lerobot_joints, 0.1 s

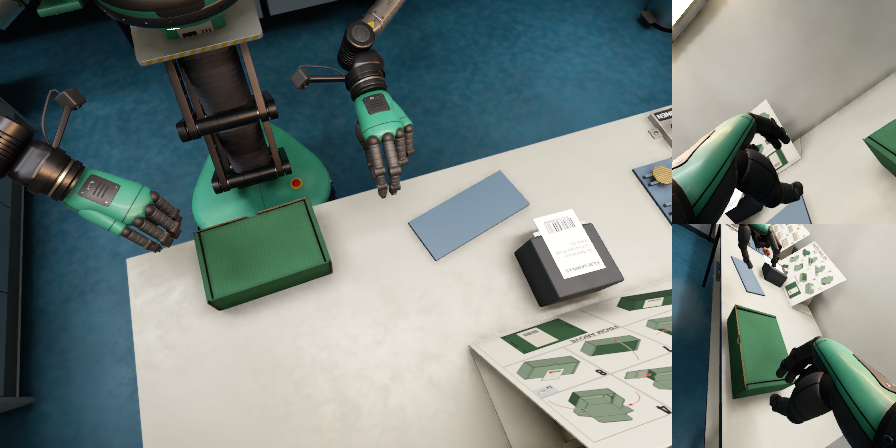R joints 74 54 -60 107 86 -60 -8, 520 -109 1005, 8 11 -99, 56 82 13, 23, tips 15 28 124, 21 65 125, 4 66 125, -13 66 121, -27 68 109. L joints 53 77 -59 130 3 -49 81, 553 247 1007, 62 -1 -78, -78 2 -62, 54, tips 15 -12 125, 24 -82 126, 6 -82 125, -10 -40 66, -21 -39 60. Torso joints 251. Base. Camera 844 94 1565, -39 10 -92, 29 96 -2
{"right_j1.pos": 73.5, "right_j2.pos": 54.2, "right_j3.pos": -59.6, "right_j4.pos": 107.4, "right_j5.pos": 86.0, "right_j6.pos": -60.3, "right_j7.pos": -8.3, "right_grip.pos": 24, "right_thumb_x.pos": 14.8, "right_thumb_y.pos": 27.7, "right_thumb_z.pos": 124.5, "right_index_x.pos": 21.2, "right_index_y.pos": 65.3, "right_index_z.pos": 125.1, "right_middle_x.pos": 3.9, "right_middle_y.pos": 65.8, "right_middle_z.pos": 125.0, "right_ring_x.pos": -12.7, "right_ring_y.pos": 66.2, "right_ring_z.pos": 121.3, "right_little_x.pos": -27.4, "right_little_y.pos": 68.5, "right_little_z.pos": 109.4, "left_j1.pos": 53.4, "left_j2.pos": 77.1, "left_j3.pos": -58.6, "left_j4.pos": 129.6, "left_j5.pos": 2.9, "left_j6.pos": -49.5, "left_j7.pos": 80.9, "left_grip.pos": 57, "left_thumb_x.pos": 15.1, "left_thumb_y.pos": -12.3, "left_thumb_z.pos": 124.6, "left_index_x.pos": 23.7, "left_index_y.pos": -81.5, "left_index_z.pos": 125.6, "left_middle_x.pos": 6.5, "left_middle_y.pos": -81.7, "left_middle_z.pos": 125.1, "left_ring_x.pos": -9.7, "left_ring_y.pos": -40.3, "left_ring_z.pos": 66.2, "left_little_x.pos": -21.4, "left_little_y.pos": -39.0, "left_little_z.pos": 59.7, "t1.pos": 250.9, "forward.pos": 0.0, "left.pos": 0.0, "turn_left.pos": 0.0}

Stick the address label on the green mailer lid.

{"right_j1.pos": 73.9, "right_j2.pos": 53.4, "right_j3.pos": -59.9, "right_j4.pos": 107.3, "right_j5.pos": 85.3, "right_j6.pos": -60.6, "right_j7.pos": -7.5, "right_grip.pos": 24, "right_thumb_x.pos": 15.1, "right_thumb_y.pos": 27.3, "right_thumb_z.pos": 124.4, "right_index_x.pos": 21.2, "right_index_y.pos": 65.4, "right_index_z.pos": 125.1, "right_middle_x.pos": 3.9, "right_middle_y.pos": 65.7, "right_middle_z.pos": 124.8, "right_ring_x.pos": -12.7, "right_ring_y.pos": 66.2, "right_ring_z.pos": 121.4, "right_little_x.pos": -27.4, "right_little_y.pos": 68.3, "right_little_z.pos": 109.4, "left_j1.pos": 53.1, "left_j2.pos": 77.8, "left_j3.pos": -58.6, "left_j4.pos": 129.3, "left_j5.pos": 2.7, "left_j6.pos": -48.5, "left_j7.pos": 81.5, "left_grip.pos": 57, "left_thumb_x.pos": 15.2, "left_thumb_y.pos": -12.0, "left_thumb_z.pos": 124.6, "left_index_x.pos": 23.7, "left_index_y.pos": -81.7, "left_index_z.pos": 125.6, "left_middle_x.pos": 6.5, "left_middle_y.pos": -81.2, "left_middle_z.pos": 125.2, "left_ring_x.pos": -10.5, "left_ring_y.pos": -39.9, "left_ring_z.pos": 66.2, "left_little_x.pos": -20.8, "left_little_y.pos": -39.0, "left_little_z.pos": 59.9, "t1.pos": 250.9, "forward.pos": 2.2, "left.pos": 11.4, "turn_left.pos": 0.0}
